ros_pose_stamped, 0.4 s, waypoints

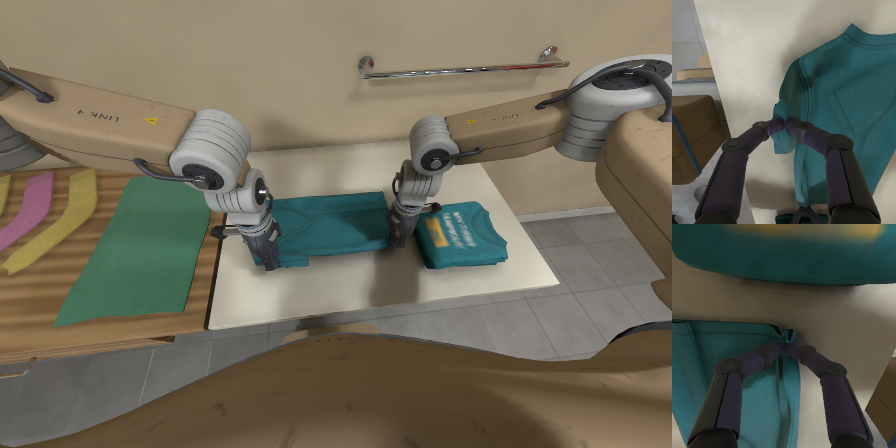R 367 -203 833, -1 0 -100, -100 -1 1, 0, tips 0 -9 144, 0 7 144. L 321 107 895, 0 0 -100, 100 0 0, 0, tips 0 10 144, 0 -6 144. Base. Head -7 57. Camera 89 -9 1380, 53 -6 -84, -12 -99 0
right_pose: {position: {x: 0.3671, y: -0.2027, z: 0.8327}, orientation: {x: 0.709, y: -0.705, z: -0.001, w: 0.003}}
right_gripper: {position: 0.0000}
right_thumb: {thumb_x: 0.0000, thumb_y: -0.0094, thumb_z: 0.1439}
right_index: {index_x: 0.0000, index_y: 0.0070, index_z: 0.1441}
left_pose: {position: {x: 0.3212, y: 0.1065, z: 0.8951}, orientation: {x: 0.708, y: 0.706, z: 0.000, w: 0.001}}
left_gripper: {position: 0.0000}
left_thumb: {thumb_x: 0.0000, thumb_y: 0.0095, thumb_z: 0.1440}
left_index: {index_x: 0.0000, index_y: -0.0064, index_z: 0.1442}
base: {forward: 0.0000, left: 0.0000, turn_left: 0.000}
head: {pan: -0.122, tilt: 1.001}

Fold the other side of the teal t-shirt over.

right_pose: {position: {x: 0.3740, y: -0.2032, z: 0.8358}, orientation: {x: 0.709, y: -0.705, z: -0.001, w: 0.004}}
right_thumb: {thumb_x: 0.0000, thumb_y: 0.0122, thumb_z: 0.1319}
right_index: {index_x: 0.0000, index_y: -0.0232, index_z: 0.1247}
left_pose: {position: {x: 0.3603, y: 0.1067, z: 0.9100}, orientation: {x: 0.708, y: 0.706, z: -0.001, w: 0.000}}
left_thumb: {thumb_x: 0.0000, thumb_y: -0.0115, thumb_z: 0.1325}
left_index: {index_x: 0.0000, index_y: 0.0240, index_z: 0.1247}
